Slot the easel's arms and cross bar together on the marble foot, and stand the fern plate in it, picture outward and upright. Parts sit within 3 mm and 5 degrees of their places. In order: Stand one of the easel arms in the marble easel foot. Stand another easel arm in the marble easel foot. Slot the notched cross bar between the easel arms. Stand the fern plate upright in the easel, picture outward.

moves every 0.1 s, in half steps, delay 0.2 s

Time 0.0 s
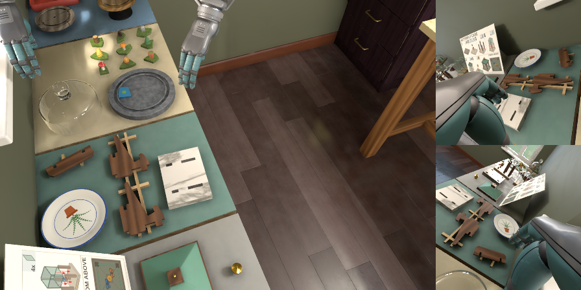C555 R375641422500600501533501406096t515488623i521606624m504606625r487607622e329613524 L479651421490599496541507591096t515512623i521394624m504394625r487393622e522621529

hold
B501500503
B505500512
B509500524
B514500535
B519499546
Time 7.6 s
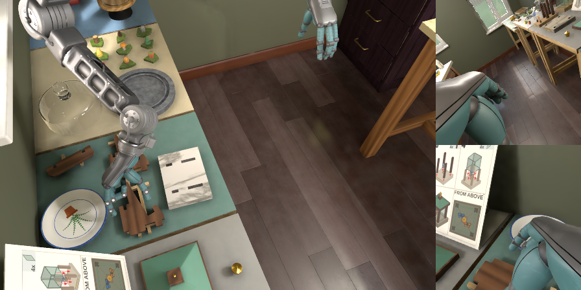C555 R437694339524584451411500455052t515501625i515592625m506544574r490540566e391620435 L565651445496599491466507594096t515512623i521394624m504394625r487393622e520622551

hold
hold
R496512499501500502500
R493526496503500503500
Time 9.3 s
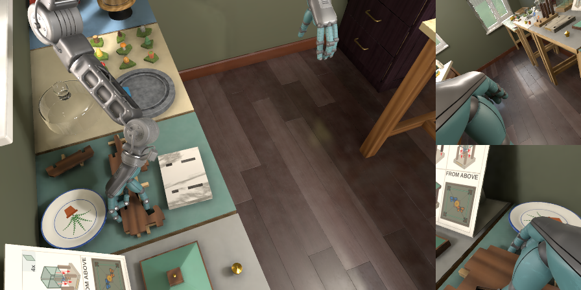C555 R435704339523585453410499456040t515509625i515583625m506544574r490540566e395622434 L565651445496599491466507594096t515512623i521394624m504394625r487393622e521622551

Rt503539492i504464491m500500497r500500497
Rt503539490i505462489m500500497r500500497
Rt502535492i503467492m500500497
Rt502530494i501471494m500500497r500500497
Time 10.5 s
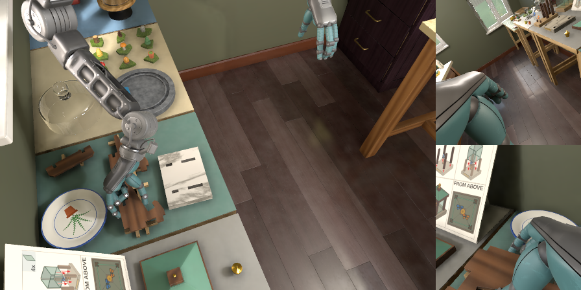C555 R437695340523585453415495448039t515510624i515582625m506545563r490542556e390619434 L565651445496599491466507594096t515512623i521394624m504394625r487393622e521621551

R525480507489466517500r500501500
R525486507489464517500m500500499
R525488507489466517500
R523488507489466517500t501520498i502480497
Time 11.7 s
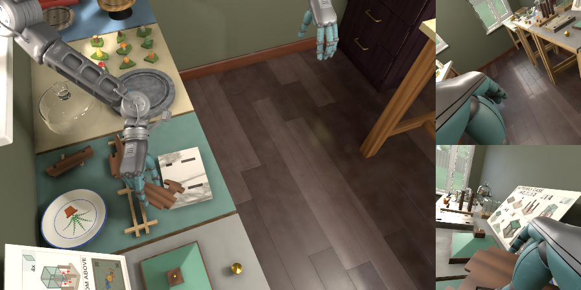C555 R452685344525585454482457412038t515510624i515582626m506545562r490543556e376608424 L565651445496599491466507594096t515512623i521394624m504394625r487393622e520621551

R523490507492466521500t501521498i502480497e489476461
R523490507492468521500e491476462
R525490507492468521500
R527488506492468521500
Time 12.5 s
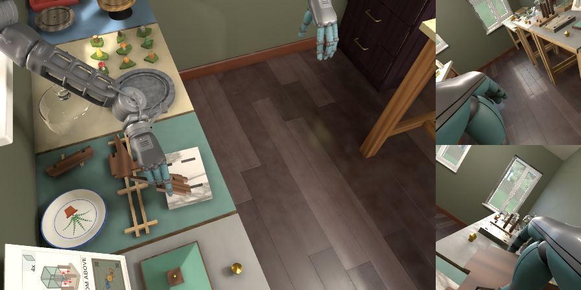C555 R463681347520587455538451422038t515510625i515581626m506545562r490543556e373598408 L565651445496599491466507594096t515512623i521394624m504394625r487393622e520621551

R523490507493468523500e505466449
R522490504493468523500e508464446
R522492504491468522500t501521497i502480497e510466451
R519494506492468521500e512466453
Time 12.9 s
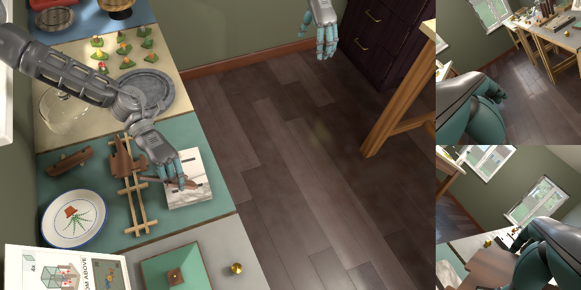C555 R468679348517587454563455437038t515510625i514581626m506545562r490543556e374592398 L565651445496599491466507594096t515512623i521394624m504394625r487393622e520621551

R519494508493468523500
R515494505493468523500
R515494505493468523500t500520497i502481497
R513494506493468523500
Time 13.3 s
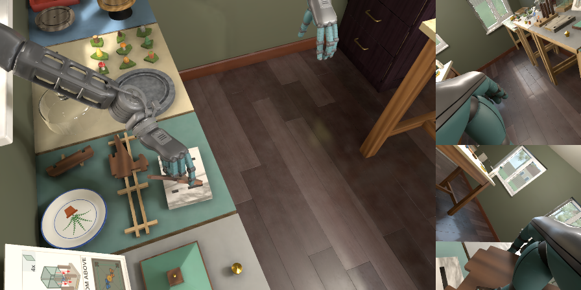C555 R472677349513587453583464457038t515510624i514581625m506545562r490543556e377585388 L565651445496599491466507594096t515512623i521394624m504394625r487393622e520621552

R513494506492468521500
R511496505492468521500t501519498i502482498
R511498505493468523500
R512496503493468523500
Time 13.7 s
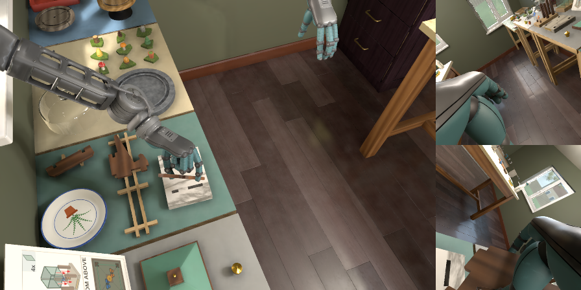C555 R475676351511586451595477480038t514510624i515581625m506545562r490543556e382577379 L565651445496599491466507594096t515512623i521394624m504394625r487393622e520621551

R512498503493468523500
R509502505493468523500
R509504505494468521500
R509510505494468521500
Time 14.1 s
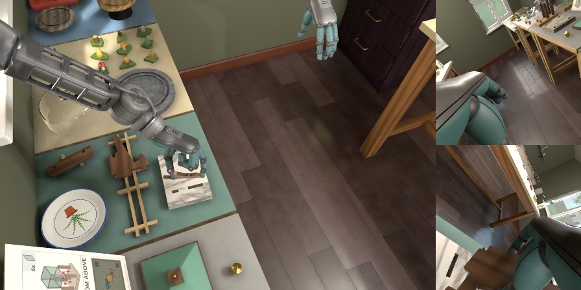C555 R478676352508585448600493504038t514510624i515582625m506545562r490543556e388569372 L565651445496599491466507594096t515512623i521394624m504394625r487393622e520621552

R511524505492468521500
R511534505492470519500
R508536507496480513500
R504528501498490506500
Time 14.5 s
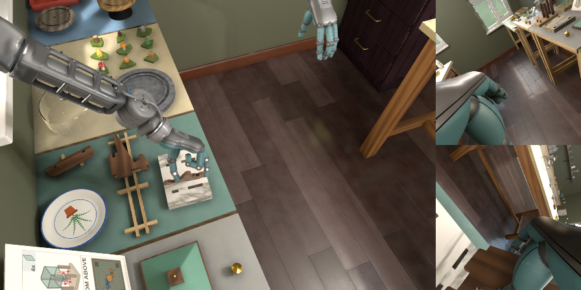C555 R480681353507584446596508526038t515510624i515582625m506545562r490543556e393570370 L565651445496599491466507594096t515512623i521394624m504394625r487393622e520621551

R500518500
hold
hold
R500498500499500502500
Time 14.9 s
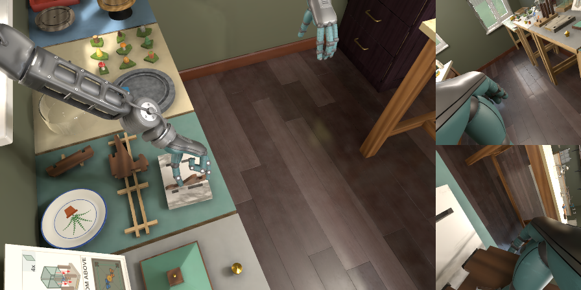C555 R480685353508584446595511530038t514510624i515582625m506545562r490543556e394574370 L565651445496599491466507594096t515512623i521394624m504394625r487393622e520621551

hold
R502500501
hold
hold
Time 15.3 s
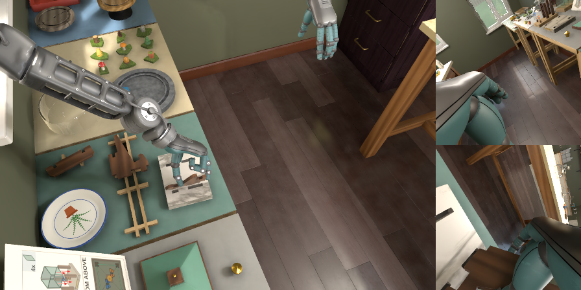C555 R480685353507583445594512531038t514510624i515582625m506545562r490543556e394574370 L565651445496599491466507594096t515512623i521394624m504394625r487393622e520621551

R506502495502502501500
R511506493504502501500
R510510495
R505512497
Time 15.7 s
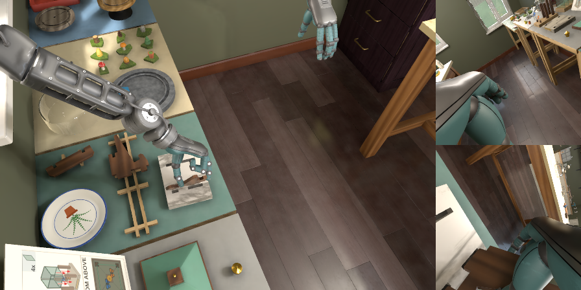C555 R481685352506584446595512530038t514510624i515582625m506545562r490543556e395575370 L565651445496599491466507594096t515512623i521394624m504394625r487393622e520621551

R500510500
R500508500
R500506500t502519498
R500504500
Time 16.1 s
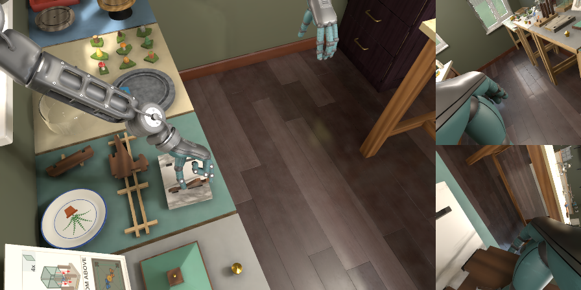C555 R482687352506584447595512530038t514511624i515581625m506545562r490543556e395577371 L565651445496599491466507594096t515512623i521394624m504394625r487393622e520621551

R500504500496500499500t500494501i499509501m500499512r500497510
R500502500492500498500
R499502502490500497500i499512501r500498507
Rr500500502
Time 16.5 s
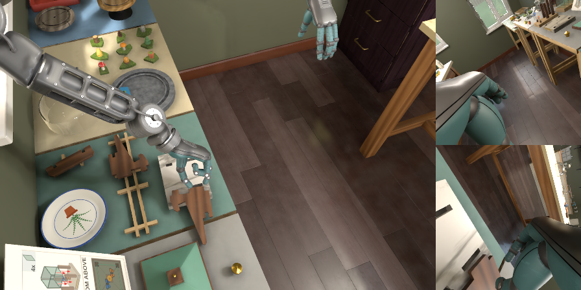C555 R482688352507583445595512530027t515518624i515577626m506543572r490540564e395579372 L565651445496599491466507594096t515512623i521394624m504394625r487393622e520621551

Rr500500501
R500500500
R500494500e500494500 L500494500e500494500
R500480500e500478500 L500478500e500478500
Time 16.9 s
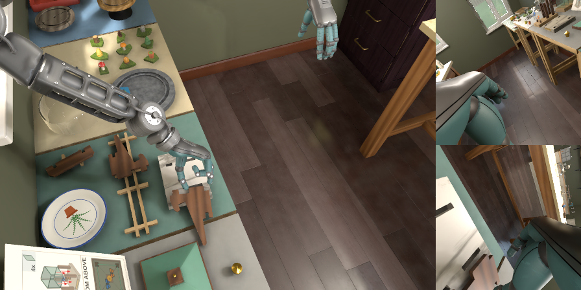C555 R482688352507581442595512529033t515514625i515580625m506544574r490540566e394580373 L565651445496599491466507594096t515512623i521394624m504394625r487393622e520621551

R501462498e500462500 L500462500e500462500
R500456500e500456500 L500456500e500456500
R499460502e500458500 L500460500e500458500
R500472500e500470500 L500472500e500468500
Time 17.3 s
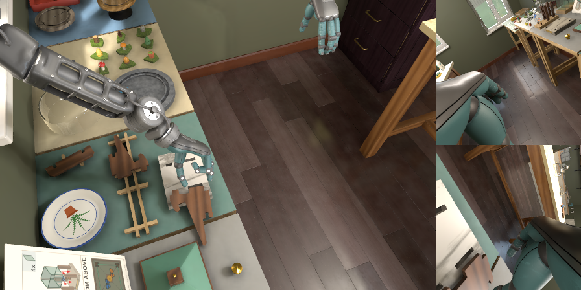C555 R482681352508581442595512529033t515514625i515580625m506544574r490540566e394573372 L565644445496599491466507594096t515512623i521394624m504394625r487393622e521615552

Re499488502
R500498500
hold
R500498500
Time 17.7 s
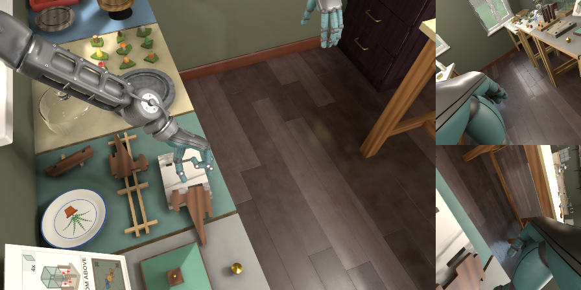C555 R482678352507581443595512529033t515514625i515580625m506544574r490540566e394569373 L565641445496599491466507594096t515512623i521394624m504394625r487393622e520611552

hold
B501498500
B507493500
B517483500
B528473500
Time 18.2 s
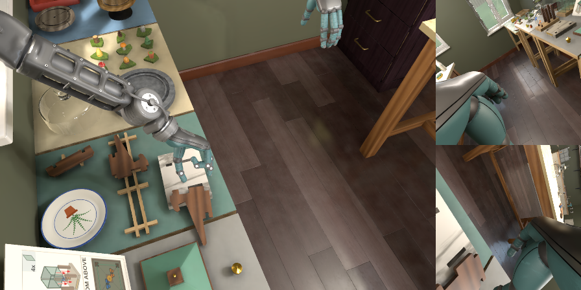C555 R482678351507581443595512529033t515514625i515580625m506544574r490540566e394569371 L565641444495599491466507594096t515512623i521394624m504394625r487393622e521611550

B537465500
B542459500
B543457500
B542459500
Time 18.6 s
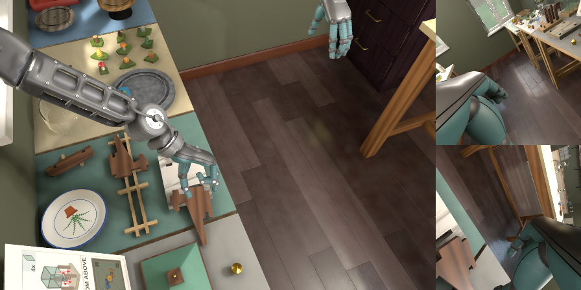C555 R488678335508581442595512529033t515514625i515580625m506544574r490540566e401569353 L571641428496599491466507594096t515512623i521394624m504394625r487393622e527611532

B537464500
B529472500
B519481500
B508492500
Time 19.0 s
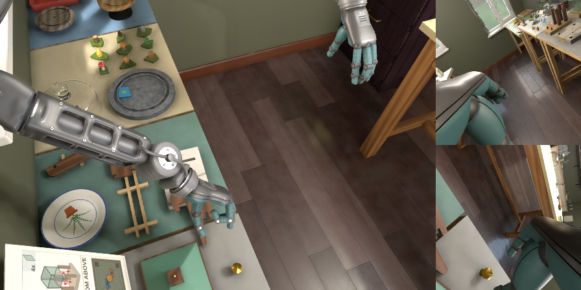C555 R495678312508581442595512529033t515514625i515580625m506544574r490540566e408569332 L579641405496599490466507594096t515512623i521394624m504394625r487393622e535611511

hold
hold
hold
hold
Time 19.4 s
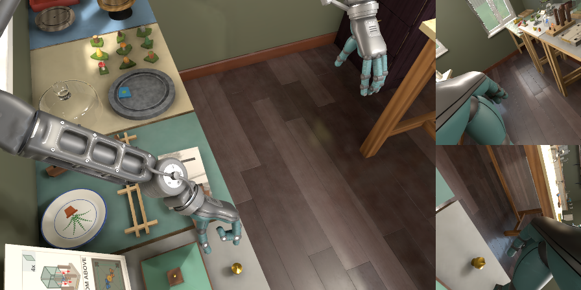C555 R497678308507582443595512529033t515514625i515580625m506544574r490540566e409569329 L581641401496599491466507594096t515512623i521394624m504394625r487393622e536611508

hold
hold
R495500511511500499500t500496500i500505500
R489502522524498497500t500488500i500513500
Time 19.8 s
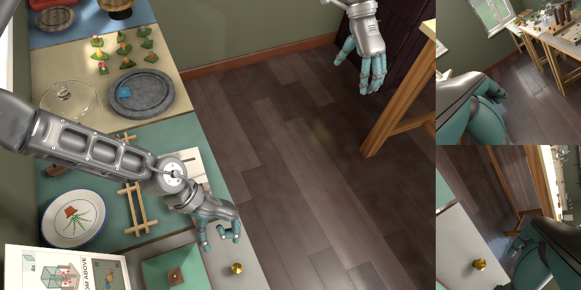C555 R497678308507581442595512529033t515514625i515580625m506544574r490540566e409569329 L580641401496599491466507594096t515512623i521394624m504394625r487393622e536611508

R485502531532498497500
R483506537537498496500
R481508542538498499500
R476510545539500501500
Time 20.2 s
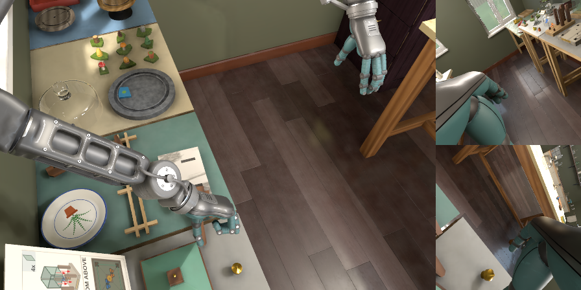C555 R495679315510591461595503532051t515502625i515592625m506544574r490540566e408566328 L581641401496599491466507594096t515512623i521394624m504394625r487393622e536611508

R479508542539500503500
R482510539540500506500
R485508531539500508500
R486508527536500511500
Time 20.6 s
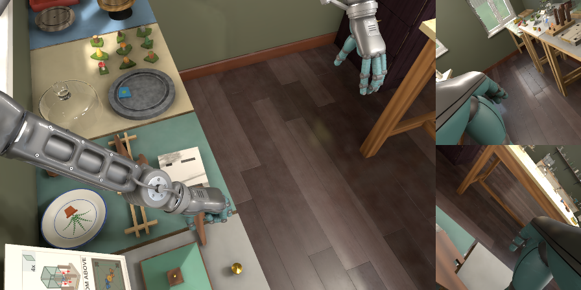C555 R490681325509599488595495532052t515501625i515593625m506544574r490540566e411562325 L580641401496599491466507594096t515512623i521394624m504394625r487393622e536611508

R485508523536500513500
R487508521537500515500
R489510517537500515500
R491510516535502515500
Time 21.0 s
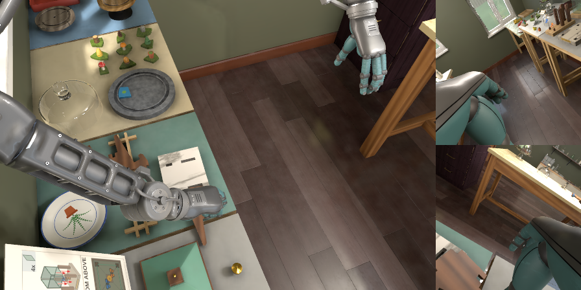C555 R487683331501599515595495530052t515501625i515593625m506544574r490540566e417562322 L580641401496599491466507594096t515512623i521394624m504394625r487393622e536611508

R490510514535502515500
R492510512537500515500
R493510510537500515500
R495514509535500515500
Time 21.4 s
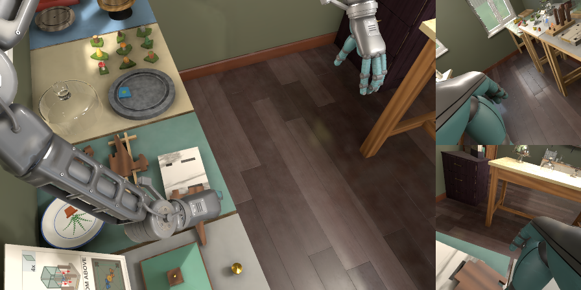C555 R485684335491591541596497528052t515501625i515593625m506544574r490540566e423568323 L580641401496599491466507594096t515512623i521394624m504394625r487393622e536611508

R494526507533500514500
R496536507531500514500
R496540505522500511500
R499536504511500505500
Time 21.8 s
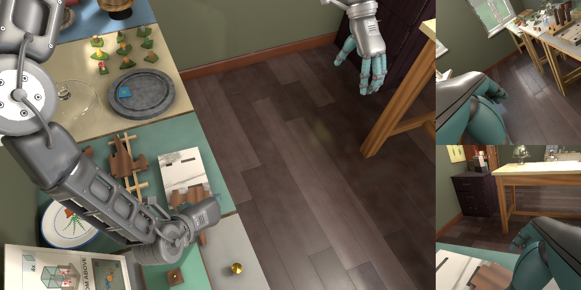C555 R483689338483576562596499527052t515501625i515593625m506544574r490540566e431579326 L581641401496599491466507594096t515512623i521394624m504394625r487393622e536611508

R500522500
R500508500
hold
hold
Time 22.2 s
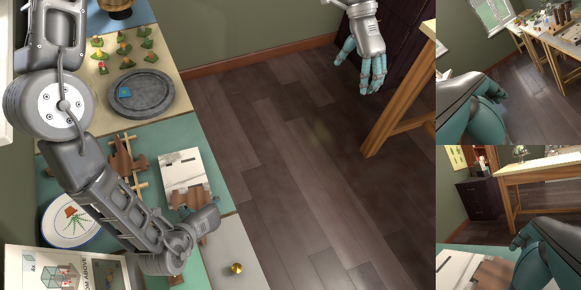C555 R483694339482573566596500527052t515501625i515593625m506544574r490540566e436586330 L580641401496599491466507594096t515512623i521394624m504394625r487393622e536611508

R504512501498502499500
R505526504
R505532504498502499500
R502528501
R501524498
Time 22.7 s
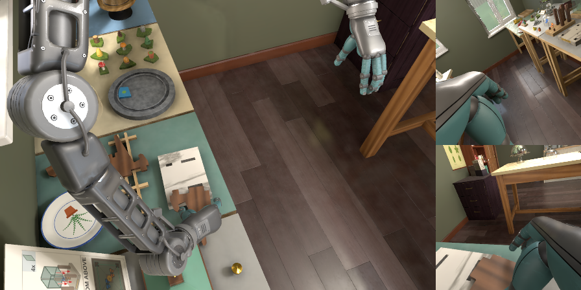C555 R484697339482573566597500526052t515501625i515593625m506544574r490540566e439589332 L580641401496599491466507594096t515512623i521394624m504394625r487393622e536611508

R500522500
R499514502
hold
hold
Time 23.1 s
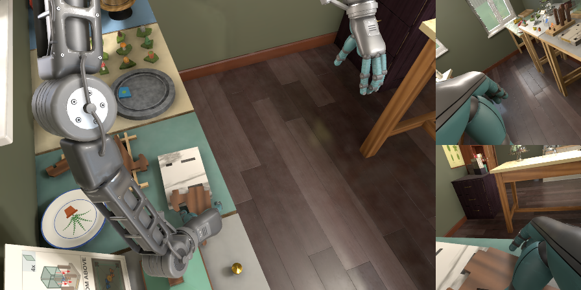C555 R484702339483574565597500526052t515501625i515593625m506544574r490540566e443594336 L581641401496599491466507594096t515512623i521394624m504394625r487393622e536611508

Rt500505500i500494500
Rt500511500i500488500
Ri500489500
Rt500503500i500496500
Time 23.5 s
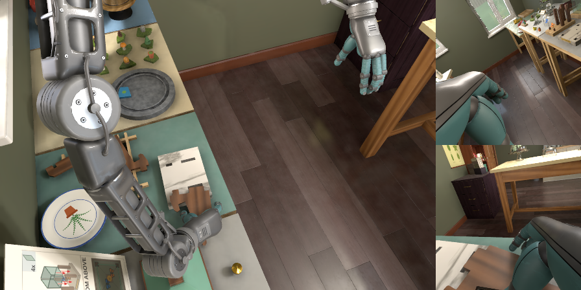C555 R484702339483574565597500526048t515504625i515589626m506544574r490540566e443594336 L581641401496599491466507594096t515512623i521394624m504394625r487393622e536611508

Rt501515499i501484499m500500498r500500498
Rt502531494i503469494m500500497r500500497
Rt503541490i504461489m500500497r500500497
Rt503537491i504464490m500500497r500500497
Rt503535492i505465491m500500497r500500497
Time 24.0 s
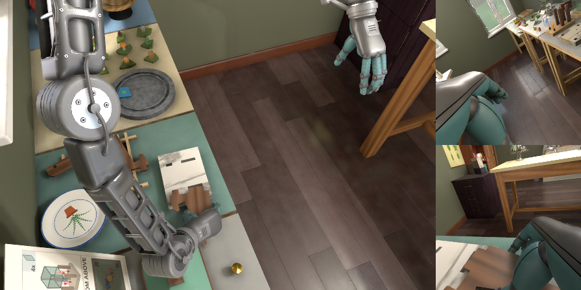C555 R484702339483574565597500526037t515511625i515582626m506544572r490540564e443594336 L580641401496599491466507594096t515512623i521394624m504394625r487393622e536611508

Rt502529494i505471494m500500497r500500497
Rt501522496i503478496m500500497r500501497
R500498500t500514498i500485498m500500497r500501497
R500486500t501511499i500488499m500500497r500501497
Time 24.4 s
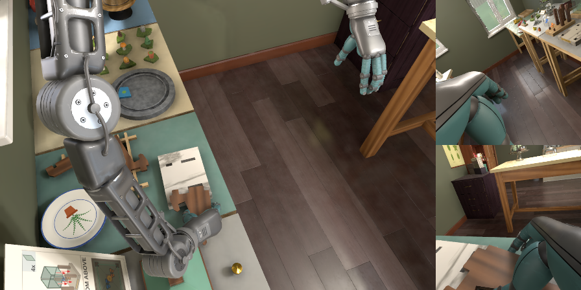C555 R484702339483574565597500526037t515511625i516582626m506544568r490540560e443594336 L580641401496599491466507594096t515512623i521394624m504394625r487393622e536611508

R500470500498500499500t501510499i500491499m500500497
R498450501490498497500t501510500m500500497r500501498
R497440503483498495500t501514499i501487499m500501498
R496446507475498493500t502519498i502481498r500501499
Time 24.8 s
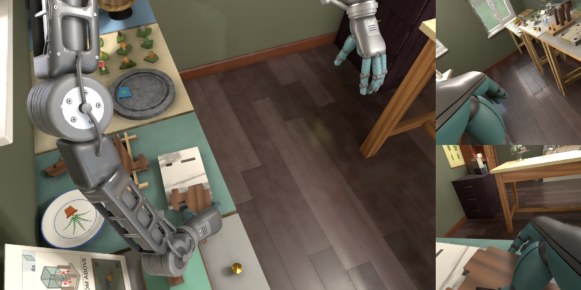C555 R484698339483575564597500526038t515510624i515582625m506544564r490542557e436586330 L581641401496599491466507594096t515512623i521394624m504394625r487393622e536611508

R496458513467498490500t502522497i502479497
R495468517464496489500
R494476515464496489500
R493482517464496487500t501520498i501481497
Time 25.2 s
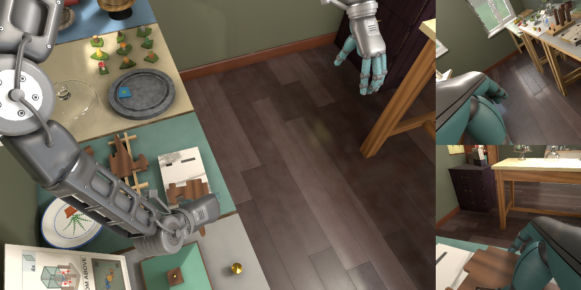C555 R483688340486587547596501528038t515510624i515581625m506545563r490543556e424570323 L581641401495599491466507594096t515512623i521394624m504394625r487393622e536611508

R495482517464498489500
R494482519464498489500
R496482520464496489500t501518498i502483498
R496480522463496491500
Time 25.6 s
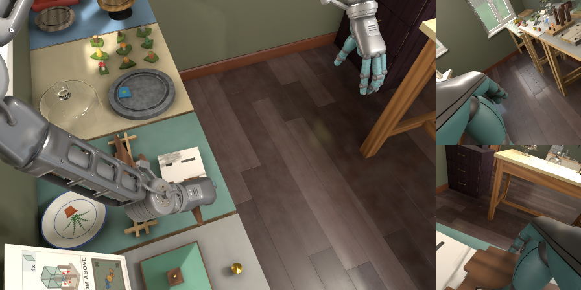C555 R482685342491597521595502530038t515510624i514581625m506545563r490543556e417561322 L580641401495599491466507594096t515512623i521394624m504394625r487393622e536611508

R500476521461498491500t501517498i502484498
R501474525461498491500
R500474527462498493500e501488496
R501476525462496493500
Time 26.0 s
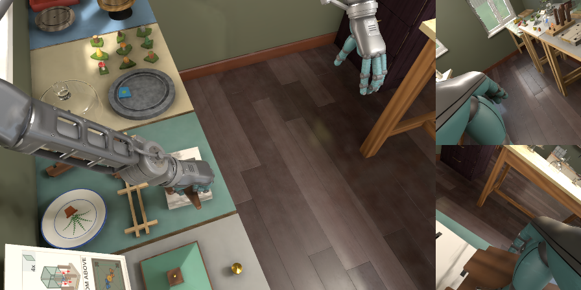C555 R482680346498600493595504531038t515510624i515581625m506545563r490543556e414556322 L581641401496599491466507594096t515512623i521394624m504394625r487393622e536611508

R502478521461496492500
R499486525461498492500
R502496521463498491500
R501522517469498493500
